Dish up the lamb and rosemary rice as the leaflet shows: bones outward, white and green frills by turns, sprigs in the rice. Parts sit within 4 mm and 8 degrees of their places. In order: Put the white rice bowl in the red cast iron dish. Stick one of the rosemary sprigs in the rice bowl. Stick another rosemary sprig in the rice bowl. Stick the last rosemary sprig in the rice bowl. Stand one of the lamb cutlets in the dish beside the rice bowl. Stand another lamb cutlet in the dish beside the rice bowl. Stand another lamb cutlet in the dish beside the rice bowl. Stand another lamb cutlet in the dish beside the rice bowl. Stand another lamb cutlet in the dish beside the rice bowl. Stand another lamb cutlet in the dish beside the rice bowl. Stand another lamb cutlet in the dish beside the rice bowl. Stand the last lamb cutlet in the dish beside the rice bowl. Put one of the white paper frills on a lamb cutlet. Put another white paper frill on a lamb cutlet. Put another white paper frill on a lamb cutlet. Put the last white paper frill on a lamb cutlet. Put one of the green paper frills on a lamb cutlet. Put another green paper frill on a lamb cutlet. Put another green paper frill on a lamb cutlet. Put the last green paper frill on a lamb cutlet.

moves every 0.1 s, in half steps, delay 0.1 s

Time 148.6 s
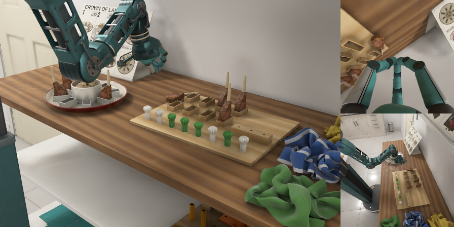C523 R490598588532567567506428569005t500488653i508505652m491505653e441573509

R518514512511554522500t500478499
R520516514511558524500t500491499m490506499
R520514512509558524500
R520512512508560525500
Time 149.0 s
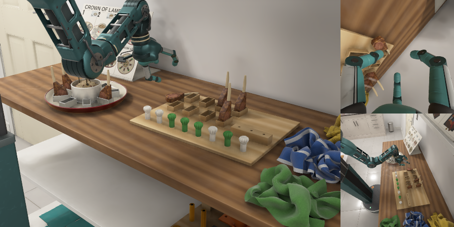C523 R494601590545568558539427556073t500455653i538522653m461522652e443571513

R519512510507560523500
R519514510507560523500
R519512510507560523500
R519510510507562523500
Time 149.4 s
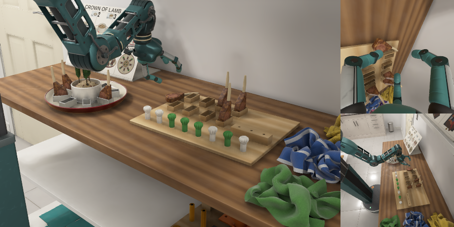C523 R498604592554574540569433529075t500454653i540523652m461523652e447567519

R518512508506562521500
R516512507506560521500
R515512505506560521500
R515512505506562521500
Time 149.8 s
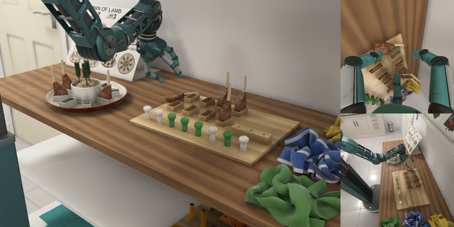C523 R502606593556581519583445492075t500454653i540523652m461523652e451562525

R515516505506562521500
R516518507505562519500
R513524506505556518500
R510530505504548516500
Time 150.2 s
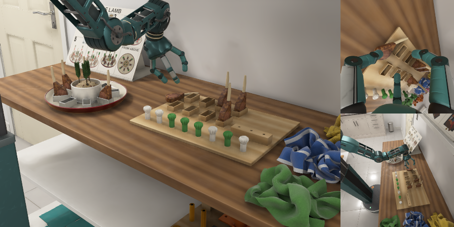C523 R504610594548588499578457454075t500454653i540523652m461523652e456557530

R507536502504532511500
R504536500502518506500
R502528499
R500512500
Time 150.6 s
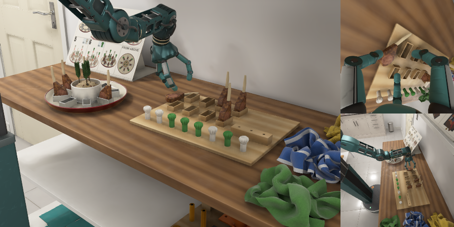C523 R506617594539592490567465434075t500454653i540523652m461523652e459552533

hold
hold
hold
R498506501
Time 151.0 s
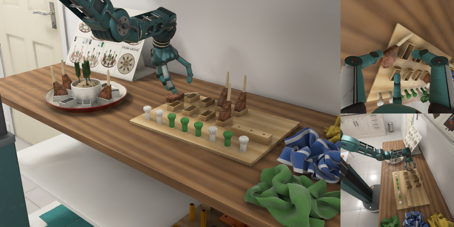C523 R506618594539592490566465434075t500454653i540523652m461523652e459552533

R497510499
R497512499
R500512500
R500512500
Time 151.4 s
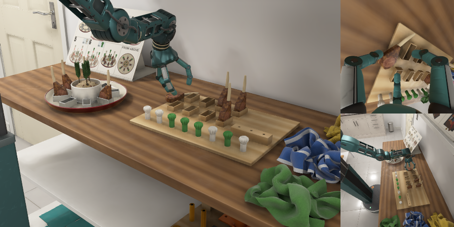C523 R505620594539592490567465434075t500454653i540523652m461523652e459552533

R500512500
R500512500
R500512500502500499500
R500512500
